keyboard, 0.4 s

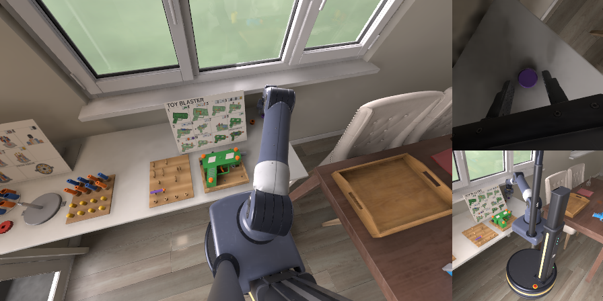R 261 753 761, 8 98 20, 94 0 -35, 48. Base. Head -13 58. Camera 1519, 0 85 53, 100 0 0

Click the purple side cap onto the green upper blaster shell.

> d2 f11 w3
